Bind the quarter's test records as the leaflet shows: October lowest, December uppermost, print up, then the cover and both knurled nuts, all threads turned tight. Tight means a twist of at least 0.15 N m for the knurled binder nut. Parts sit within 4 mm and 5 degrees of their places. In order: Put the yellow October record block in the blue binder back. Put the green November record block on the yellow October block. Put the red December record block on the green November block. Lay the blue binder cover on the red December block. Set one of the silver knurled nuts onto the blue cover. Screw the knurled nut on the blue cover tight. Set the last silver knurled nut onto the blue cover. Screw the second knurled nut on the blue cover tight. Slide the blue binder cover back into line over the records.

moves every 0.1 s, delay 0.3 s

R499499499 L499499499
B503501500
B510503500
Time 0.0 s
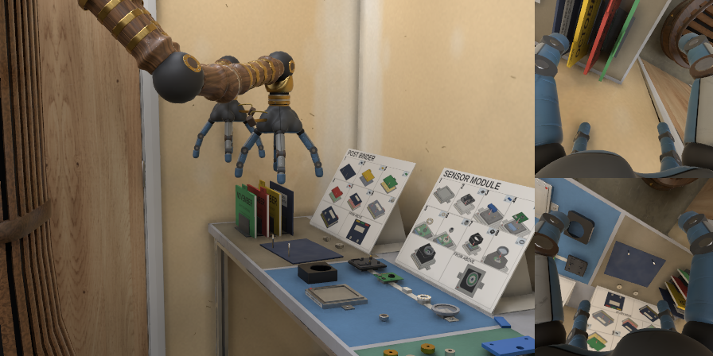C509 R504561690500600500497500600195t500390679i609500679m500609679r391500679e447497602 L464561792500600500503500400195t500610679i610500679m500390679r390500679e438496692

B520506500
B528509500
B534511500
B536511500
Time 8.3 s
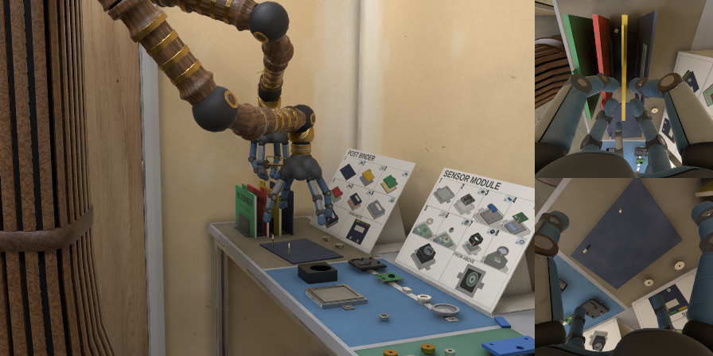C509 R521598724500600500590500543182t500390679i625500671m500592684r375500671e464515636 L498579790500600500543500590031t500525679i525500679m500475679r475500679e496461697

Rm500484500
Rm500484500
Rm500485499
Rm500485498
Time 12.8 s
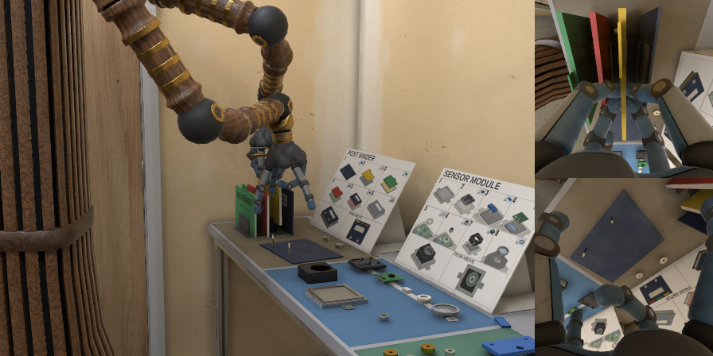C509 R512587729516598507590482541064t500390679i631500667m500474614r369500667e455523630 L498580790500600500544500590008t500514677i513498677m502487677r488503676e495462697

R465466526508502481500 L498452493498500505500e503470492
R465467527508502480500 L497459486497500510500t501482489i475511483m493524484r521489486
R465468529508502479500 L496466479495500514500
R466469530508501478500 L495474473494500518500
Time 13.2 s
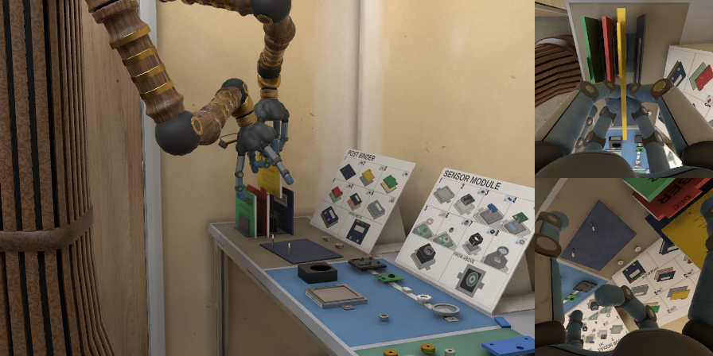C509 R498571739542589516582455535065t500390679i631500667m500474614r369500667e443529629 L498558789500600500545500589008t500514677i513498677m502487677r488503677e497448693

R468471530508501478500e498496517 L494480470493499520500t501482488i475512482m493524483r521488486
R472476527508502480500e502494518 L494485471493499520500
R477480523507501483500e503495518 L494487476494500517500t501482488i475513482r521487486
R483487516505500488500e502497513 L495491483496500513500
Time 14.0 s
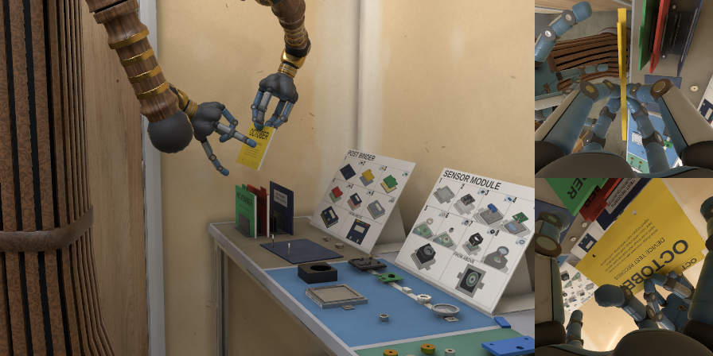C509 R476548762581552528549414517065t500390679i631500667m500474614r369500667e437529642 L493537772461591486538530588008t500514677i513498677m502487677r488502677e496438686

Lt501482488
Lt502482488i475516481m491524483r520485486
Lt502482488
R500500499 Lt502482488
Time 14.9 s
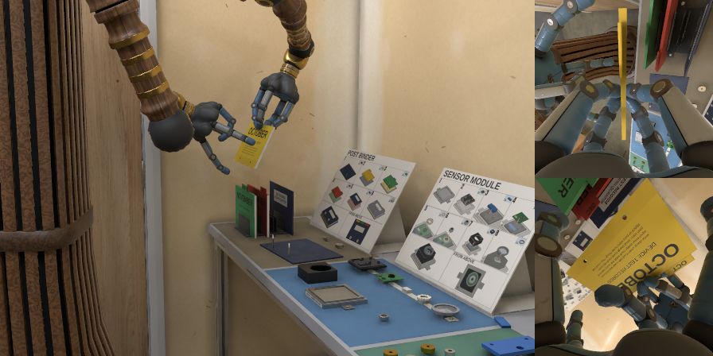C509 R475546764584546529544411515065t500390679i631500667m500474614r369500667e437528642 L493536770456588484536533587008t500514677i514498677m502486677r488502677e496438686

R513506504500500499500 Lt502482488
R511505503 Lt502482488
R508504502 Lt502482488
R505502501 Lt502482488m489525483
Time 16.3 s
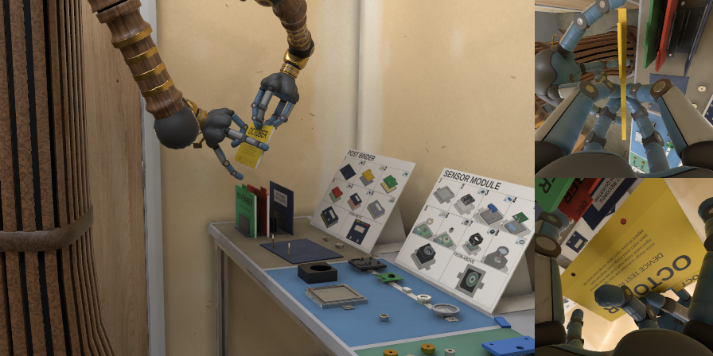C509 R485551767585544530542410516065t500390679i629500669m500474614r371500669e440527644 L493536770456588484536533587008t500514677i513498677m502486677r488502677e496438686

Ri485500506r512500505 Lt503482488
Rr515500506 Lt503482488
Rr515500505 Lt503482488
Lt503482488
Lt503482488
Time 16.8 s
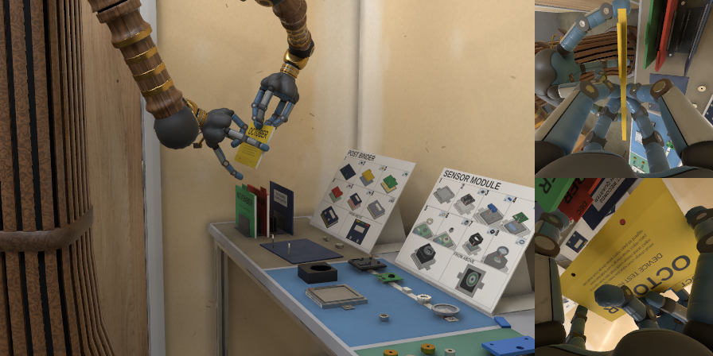C509 R485551767585545530542410516065t500390679i616500675m500474614r384500675e440527644 L493536770456588484536533587008t500514677i513498677m501486677r488502677e496438686

Ri485501505 Lt503482488m487525482
Lt503481488
Lt503481488
Lt501490494i486505492m496513492r511495494
Lt500501500i499500500m500501500r501500500
Li501500500m500499500r499500500
Lt500502500i501501500m499499500r498499500
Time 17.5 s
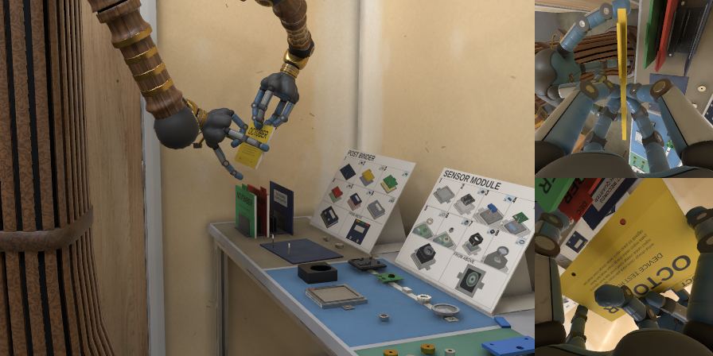C509 R485551767585545530542410516064t500390679i617500675m500474614r385500676e440527644 L493536770456588484536533587008t500514677i513498677m501486677r488502677e496438686

Li501501499m499498499r498499499
Lt500502499i502501499m499498499r497499499
R499499498 L501495499t500509500i509502500m498491500r490498501
R498501497 L504490500t500511501i511503501m498490501r488497502
R501506492499499503500 L506482502t500507501i508502501m499493501r491498502e503488504
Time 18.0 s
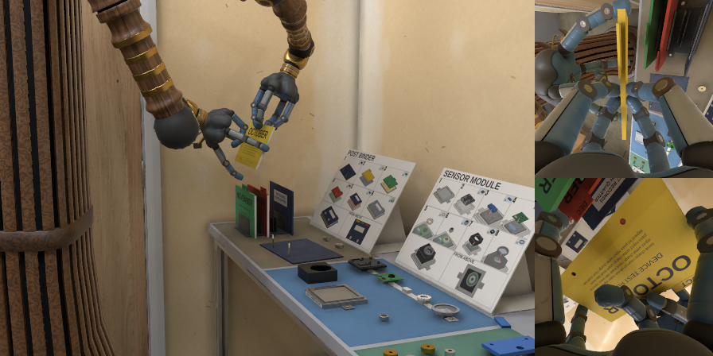C509 R485551767585545530542410516065t500390679i617500675m500474614r385500676e440527644 L493536770456588484536534587014t500517678i516497678m502483678r485503677e496438686

R507512484498499507500 L506474503501500498500t500501501m499497501r496499501e502482501
R516516475496499512500e500506479 L502471505502500495500e500482498
R524520466493499517500e501505476 L494475507503500492500e498483495
R530523462492499521500e504502477 L486488509504500488500
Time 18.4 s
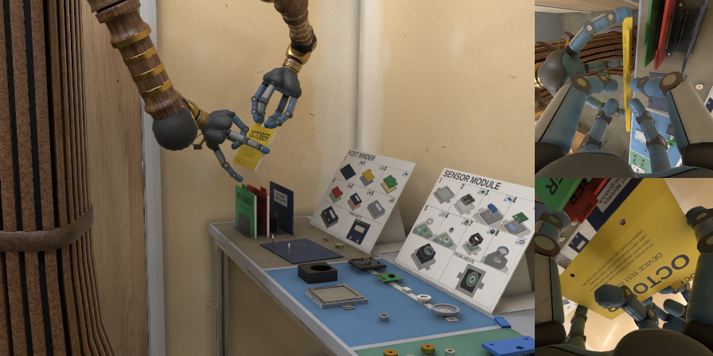C509 R485553766584546530543411517064t500390679i616500675m500474614r385499676e440527642 L495532770456588484536533587032t500527678i525500678m501475678r475501678e497435687

R532526461491499523500e510499482 L478506512505500486500
R532528462490498524500e518495488 L474525513505501486500
R531531465490498525500 L476540512504501488500
R530534467490499525500 L480549511504500490500
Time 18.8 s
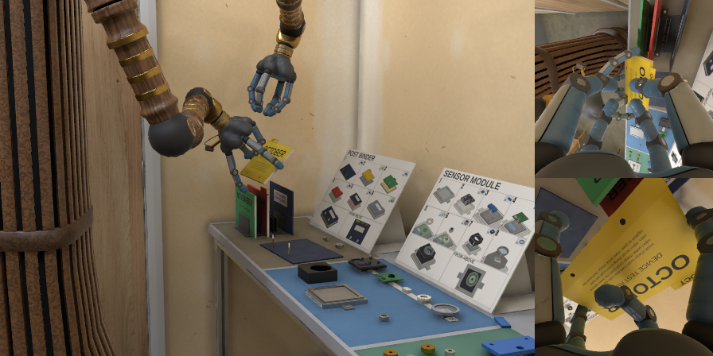C509 R496564751567570525565429526065t500390679i616500675m500474614r385499676e439530632 L492524775470595489540523589031t500526679i526500679m500474679r474500678e496427684

R528538469490499525500 L482554509504500491500
R526541471490498524500 L484555506504500491500e499535508
R524544472491498523500 L486554504503500492500
R519543477493499519500 L488551503503500493500
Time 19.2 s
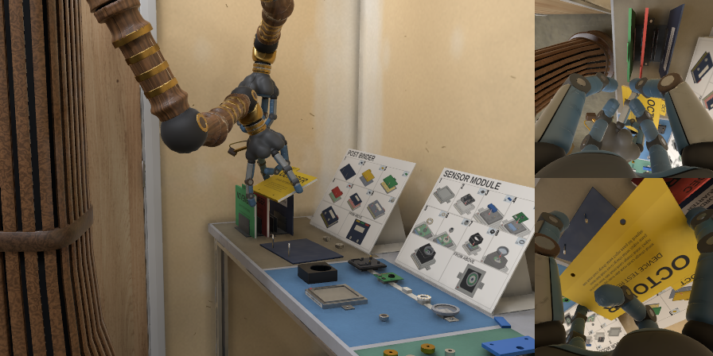C509 R509580736537592514584461537065t500390679i616500675m500475614r385500676e447527628 L484542780486599495543511589031t500525679i526500679m500474679r474500678e496435686

R514541483495500514500 L491547502503500494500
R508534489497500509500 L493539500502500496500
R503525494498500504500 L496530499501500497500
R500516497 L498519499
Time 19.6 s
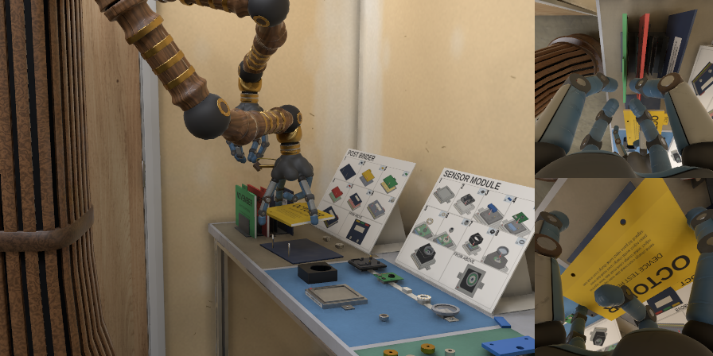C509 R518600725506600502591493542065t500390679i616501675m500475614r385500675e460520633 L479566783496600499544503590031t500525679i526500679m500474679r474500678e495451690

R499509498500500500500 L499511498
R499503499 L498505498
R499500499
hold
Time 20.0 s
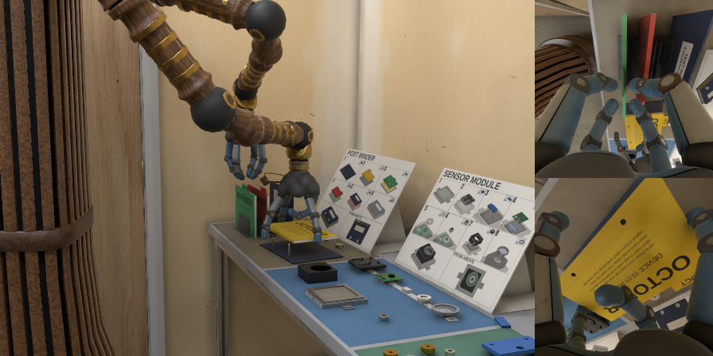C509 R519611723500600499591500542064t500390679i616501675m500475614r385500675e463516638 L478578783500600500544501590031t500525679i526500679m500474679r474500678e493460691

hold
L499499499
hold
R498499499
R498500498
R498501498500499499500
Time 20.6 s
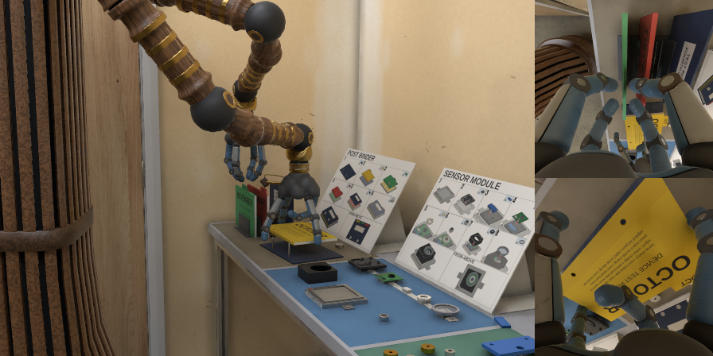C509 R519612723500600500591500542065t500390679i616501675m500475614r385500675e463516639 L478579783500600500544500590031t500525679i526500679m500474679r474500678e493461691

R498501498
R498502499501499500500
R498503499
R498504498
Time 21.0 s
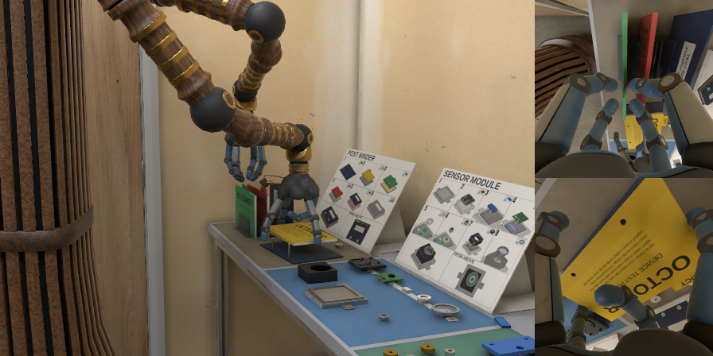C509 R519612723500600500591500542065t500390679i616501675m500475614r385500675e463516639 L478579783500600500544500590031t500525679i526500679m500474679r474500678e493461691

R499503499
R499502499
R499501499
hold
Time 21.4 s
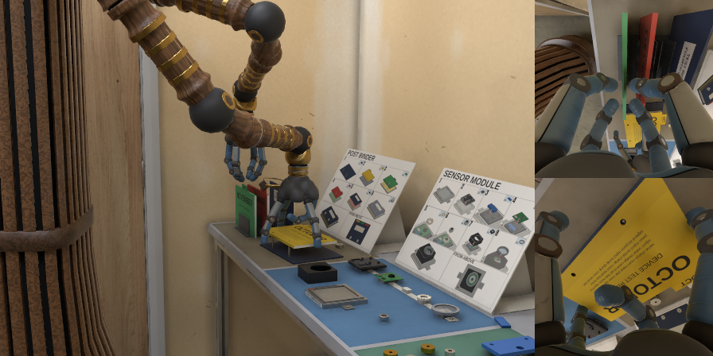C509 R519614723500600500590500543065t500390679i616501675m500475614r385500675e462516639 L478579783500600500544500590031t500525679i526500679m500474679r474500678e493461691

hold
hold
R499501498 L499502499
R499504499 L499506499
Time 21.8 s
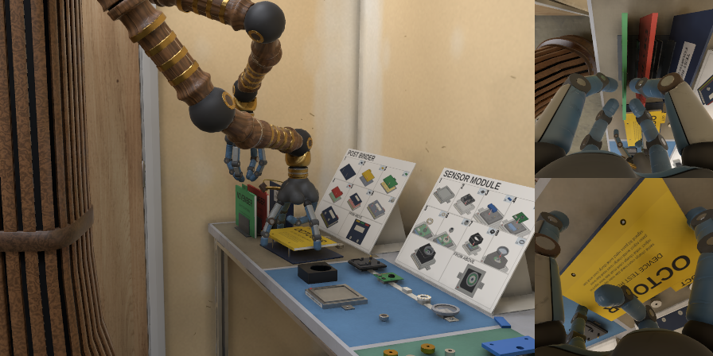C509 R519615723500600500590500543065t500390679i616501675m500475614r385500675e462516639 L478579783500600500544500590031t500525679i526500679m500474679r474500678e493461691

R499508499e505495505 L499512499
R499510499 L500517500
R499511499 L500520500
R498509499 L499519499
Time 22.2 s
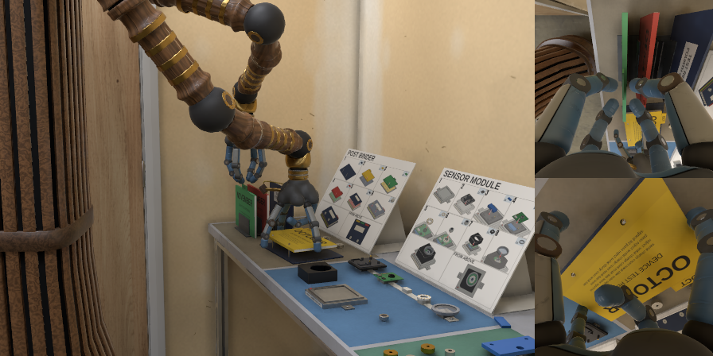C509 R519617723500600500590500543064t500390679i616501675m500475614r385500675e462516640 L478580783500600500544500590031t500525679i526500679m500474679r474500678e493462692

R499506499 L498514498
L498508498
R499500499 L500504498r498500501
Lr497500502
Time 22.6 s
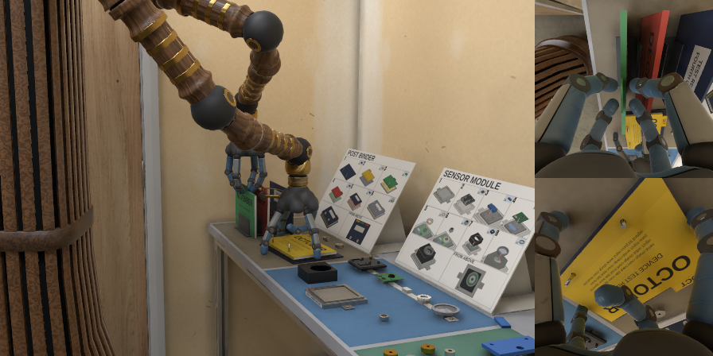C509 R519622723500600500590500543065t500390679i616501675m500475614r385500675e463515642 L478589783500600499544501590031t500525679i526500679m500474679r476500678e492467694

hold
L500500499r495501502
Ri509500495r491500495 Lr495501502
Ri511500494r489500494 Lr495502502
Ri512500493r488500493 Lr495502502
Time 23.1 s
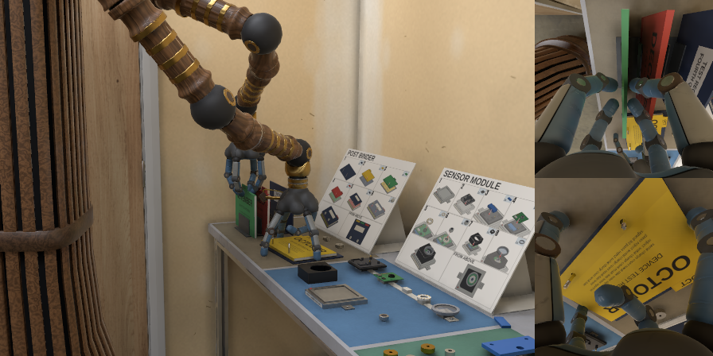C509 R519623723500600500590500543064t500390679i616501675m500475614r385500675e463515642 L478591783500600500544500590032t500526679i526500679m500474679r477499678e491469694

Ri509500494r489500493 Lr494502502
Ri503500498r496500497 Lr494503502
Ri499500500r499500500
Ri498500502r502500502 Lr494503502
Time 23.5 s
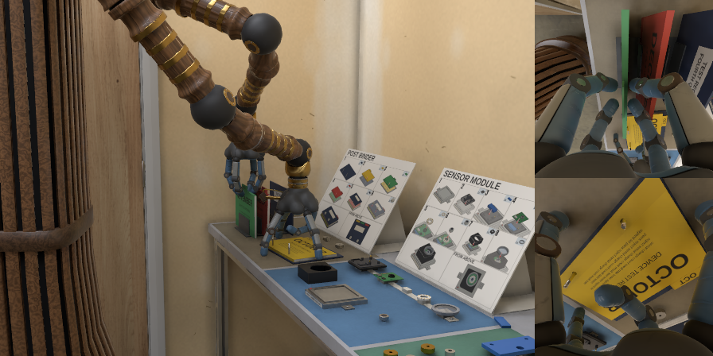C509 R519623723500600500590500543065t500390679i627501669m500475614r374500669e463515642 L478591783500600500544500590032t500526679i526500679m500474679r476499679e491469694

hold
Ri499500501 Lr494503502
Rr501500500
Lr493503502
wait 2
R499496499 Lt500495500i496500500m500505500r503501500
R499492499 Lr504501500
R499485499 Lt500495500i496500500m500505500r505501500
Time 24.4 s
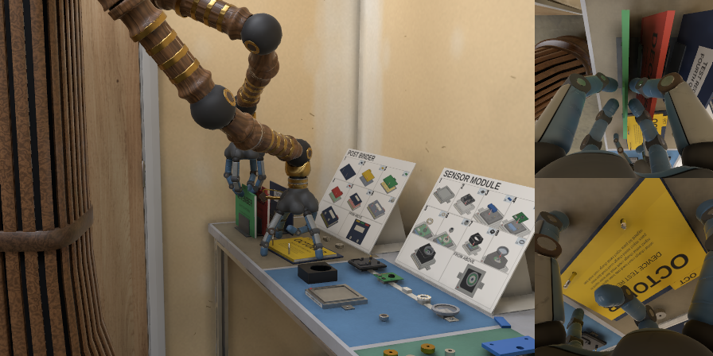C509 R519623723500600500590499543065t500390679i627501669m500475614r373500669e463515642 L478591783500600500545500590032t500526679i526500679m500474679r475499679e491469694

R499477498i501500500r499500500 Lt500495500i495500500m500505500r505501500
R499469499 Lt500495500m500505500r505500500
R499465499i501499500 Lt500495500i495500500m500505500r505500500
R498465499 Lt500499500i495500500m500501500r505500500
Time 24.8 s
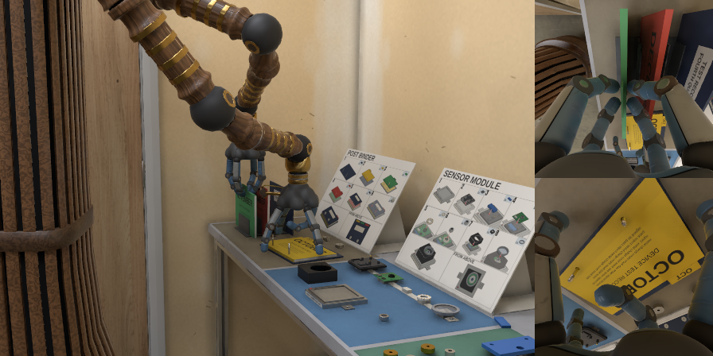C509 R519618723501600501590499543065t500390679i627501669m500475614r373500669e463515640 L478591783500600500544500590021t500520679i522500679m500479679r480500679e491469694

R498468499499500500500 Li495500500r501500500
R499477499 Lt500492495i490501494m500512493r510500494
R500486499e507495499 Lt500484491i481501487m500523486r521499487
R499493499e506495500 Lt500479487i473501481m499530481r528499481
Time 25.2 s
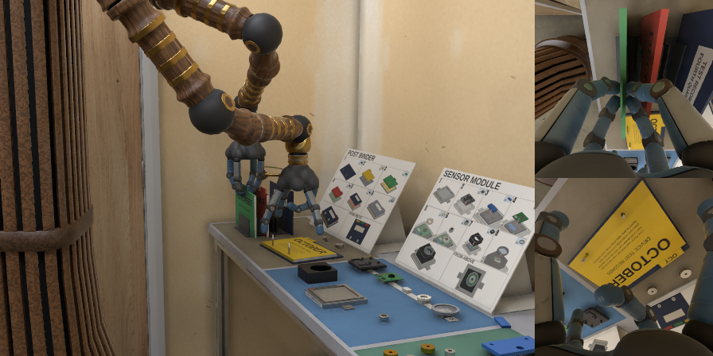C509 R519604723501600501590499543065t500390679i628500669m500475614r372500669e462517635 L478591783500600500544500590016t500517680i518499680m500481680r483500680e491469694

Li475503483m497526483r525497483
Lt500482489i476504484m495525484r523496484
Li476505484
hold
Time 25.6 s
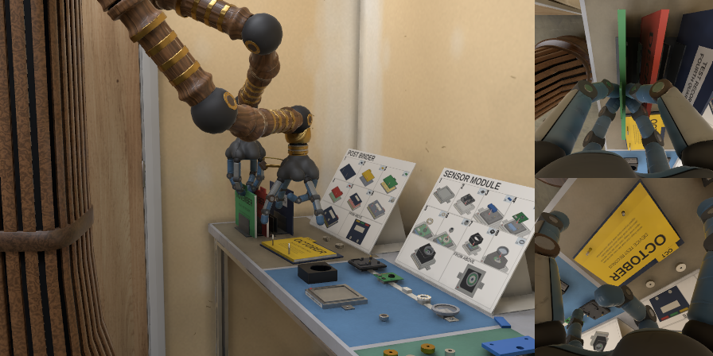C509 R519598723501600500590499543064t500390679i628500669m500475614r372500669e464516634 L478591783500600500544500590008t500514678i515497677m503486677r488502677e491469694

hold
L499496499
R497497498501500499500 L499492499i476506484m494524484r522495485
R492491496502500497500 L499483499
R485485494502501494500 L498474499i476507484m493524484r522494485
R477477493503501490500 L498463499
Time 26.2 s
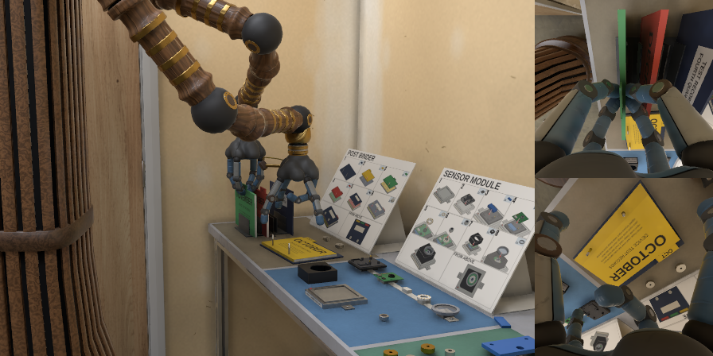C509 R519598723501600500590499543064t500390679i628500669m500475614r372500669e464516634 L478591783500600500544500590007t500513678i514498677m503486677r488502677e491469694

R470470494505501487500 L498456499
R464465497506501484500 L499449499i476508483r522493484
R461463502507502482500 L499446499e505469491
R460463511507503480500 L503446499499500502500i476509483m492524484
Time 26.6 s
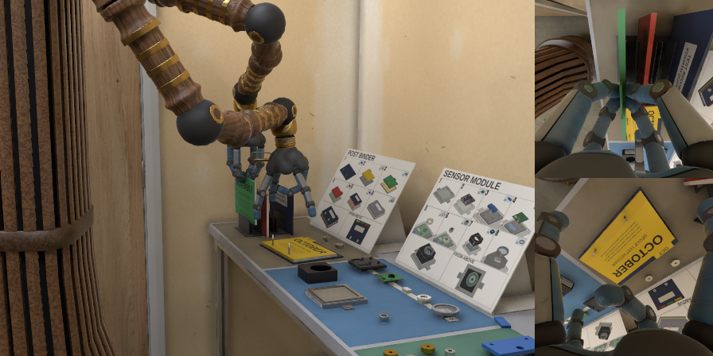C509 R514592721510599504590490542065t500390679i628500669m500475614r372500669e456523627 L478581783500600500544500590007t500513678i514498677m503486677r488502677e493462692

R461464519507503480500e456514500 L508450498498500505500
R464467527507502480500e467509504 L516458495497500509500i476510484r522492485
R467469532507502480500e479505507 L522466492495500513500
R469472537507502480500e496500511 L525473486494500517500
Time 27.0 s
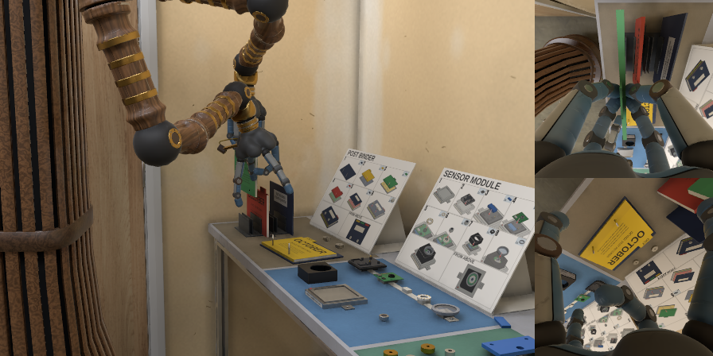C509 R499576723534593514585463537064t500390679i628500669m500475614r372500669e433534620 L479558783500600500544500590007t500513678i514498677m502486677r488502677e495448688

R472474541507502481500 L525479481493500520500t501482488i476511483m491524484r522491484
R476475542507501482500 L519485479494500519500
R479476541507501483500 L512489481495500517500
R482478538507501484500 L506492484496500512500t501482489i476513483r522490485
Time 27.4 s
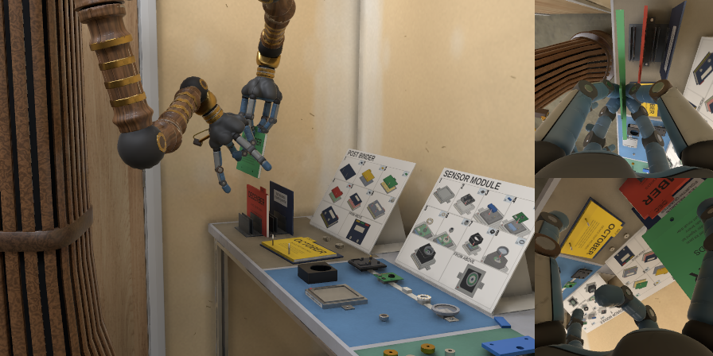C509 R486562736559577522572437529065t500390679i628500669m500475614r372500669e424536623 L486542779482598493543514589007t500513678i514498677m502486677r488502677e496436687

R484480535506500486500e520487529 L503494488497500508500
R489484526505500489500e516489523 L500496493498499505500
R493489517504500493500
R496494508 L499499498t501482488i476514483m490524485r522489485
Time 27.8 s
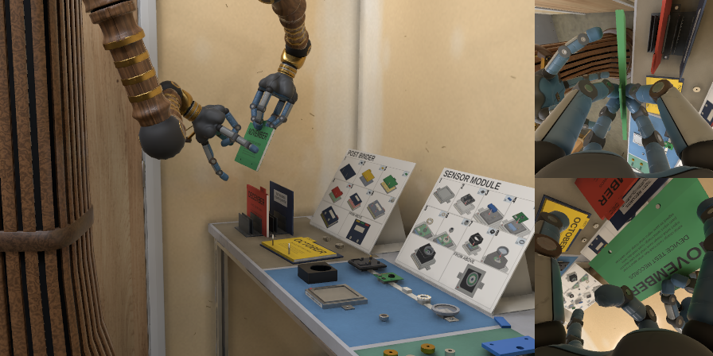C509 R478551754577558526554418520064t500390679i628500669m500475614r372500669e433532635 L492537771459590486537530588007t500513677i514498677m502486677r488502677e496436686

R498497501501499499500
Lt501482488r522488485
Lt501482488m489523484
R499500499 Lt501481488i476515482
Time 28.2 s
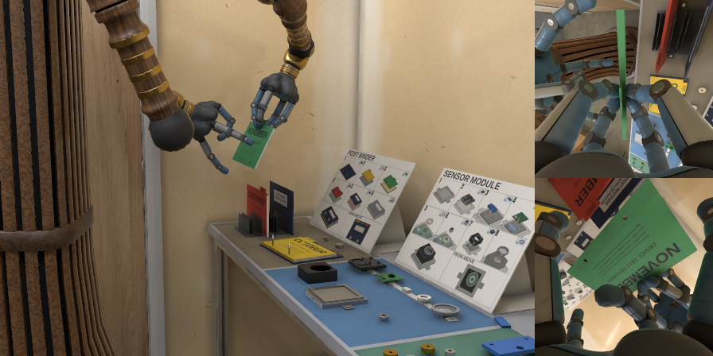C509 R474546764583547529545412515065t500390679i628500669m500475614r372500669e437528643 L492536770455588484535533588007t500514678i514498677m502486677r488502677e496437687

R500500500 Lt501481488r523487484
R502501501 Lt501481488
R505503501501499499500 Lt501481488i476516483
R509504502 Lt501481488m488523485
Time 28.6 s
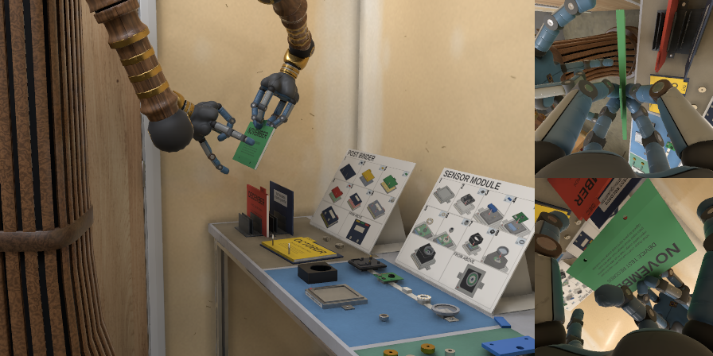C509 R475546763583547529544412515064t500390679i628500669m500475614r372500669e437528642 L492536769455588484535533588007t500513678i514498677m502486677r488502677e496436687

R512505503501499499500 L499498498t502481488r523486484
R514506504501499499500 Lt502481488
R513506504501499499500 Lt502481488
R511505504501499500500 Lt502481488
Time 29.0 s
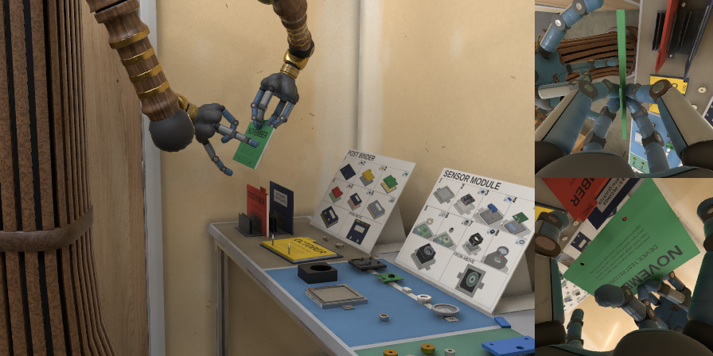C509 R478548765584546530543411515065t500390679i628500669m500475614r372500669e438528642 L492536770455588484535533588007t500514678i514498677m502486677r488502677e496437687

R507503502 Lt502481488m487523484r523485484
R504502500 Lt502481488
R501501499 Lt502481488
Lt502481488
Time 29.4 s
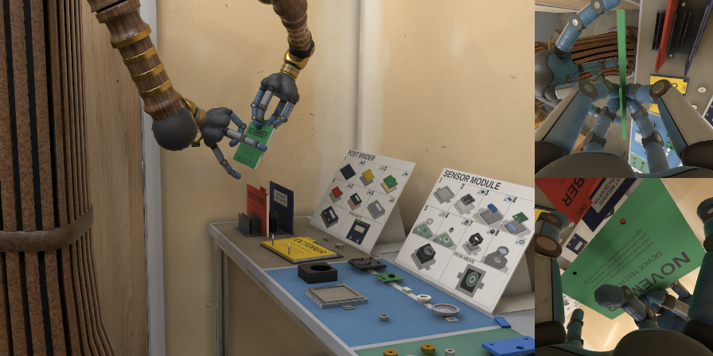C509 R483550767584545532543411514064t500390679i628500669m500475614r372500669e440528642 L493536770455588484535533588007t500513678i514498677m502486677r488502677e496436687

Lt502481488
Lt502481488m486523484r523484484
Ri497500502r503500502 Lt502481488
Ri486500507r514500507 Lt502481488
Ri486500507r514500507 Lt502481488
Ri486500506r515500507 Lt502481488i477516483
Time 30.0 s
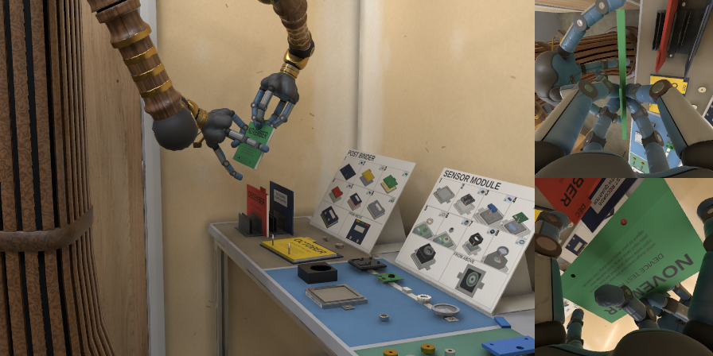C509 R485551767583545532543411514065t500390679i628500669m500475614r372500669e440527642 L493536770455588484535533588007t500513678i514498677m502486677r488502677e496436687

Ri487501505r512500505 Lt502481488
Ri485501506r515500506 Lt502481488m485524484
R499499499 Lt502481488
Rr514500505 Lt502481487
Lt502481488
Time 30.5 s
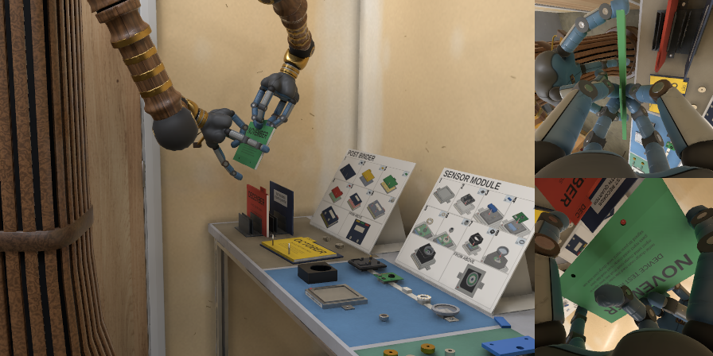C509 R485551767583545532543411514065t500390679i617500675m500475614r384500675e440527642 L493536770455588484535533588007t500513678i514498677m502486677r488502677e496436687

Ri486500505 Lt502481488
Lt502481488
Lt502481488
Lt502481488m484524484
Lt502483489i478511485m490523485r522490485
Lt501492495i490504494m496510494r510496494
Lt500501500i501500500m499500500r500499500
Lm500499500r499500500
L500498499t500502500i501501500m499499500r498499500
Lt500502500i501501500m499498500r498499500
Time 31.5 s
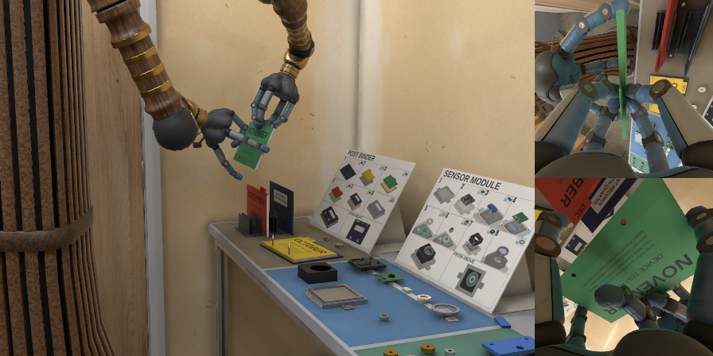C509 R485551767583545532543411514065t500390679i617500675m500475614r385500675e440527642 L493536770456588484535533588008t500514678i514498677m502486678r488502677e496436687

Lt500503499i503501499m498497499r496499499
R498500498 L500495499t500509500i510502500m498491500r489498501
R498502496500500501500 L503489500t500510500i511503500m498491500r487497501
R502506490498500504500 L506481502500501499500t500506501i507502502m499493501r492498502e503486504
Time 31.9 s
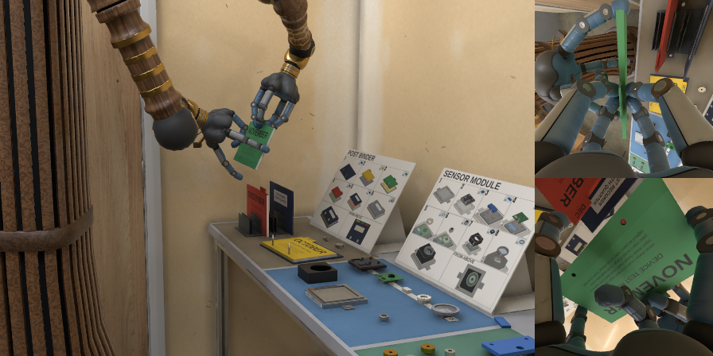C509 R485551767583545532543411514064t500390679i617500675m500475614r385500675e440527642 L493536770455588484535533588013t500517678i517497678m503484678r485503677e497436687

R509511483496499508500e501503486 L508474504500501497500i502501502m499497501
R519516473494499514500e502503479 L505473507502500494500i499500501
R527519465492499520500e503503477 L500477510503500491500r501500500
R531522462491499523500e509501481 L494491513504500488500
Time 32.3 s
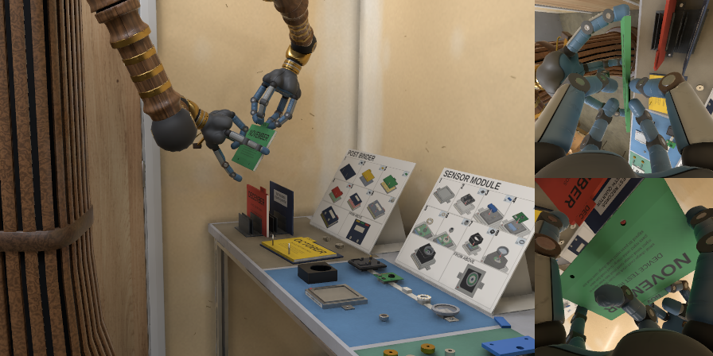C509 R485553766582548531545412516065t500390679i617499675m500475614r385499675e439528641 L495532771456588485536533587031t500526678i527500678m501475678r474500678e497433687

R532525462490498524500e516496486 L488509515505500486500
R531528464489498524500 L485528516505500486500
R531532465489498525500 L485542516505500488500
R530537467489499524500 L486551514505500490500
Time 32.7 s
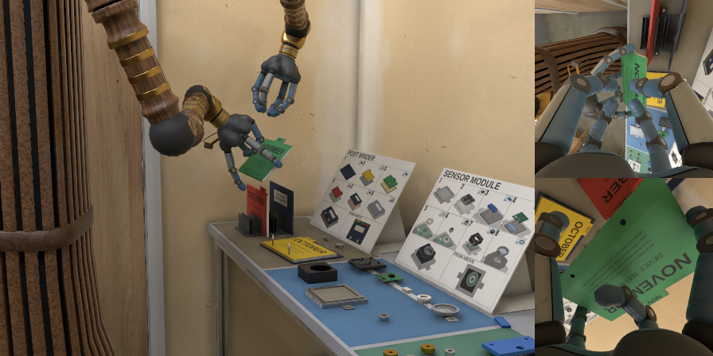C509 R495563752566571526566429526064t500390679i617499675m500475614r385499675e440530631 L496524775468594488540525588032t500526679i526500679m500474679r474500679e497425687

R529540468490499524500 L488555510504500490500e501535509
R526543470491499522500 L491555507503500491500e500535509
R523545473492499520500 L492554506503500492500e499535509
R518544478493499516500 L494551504503501493500e497534508
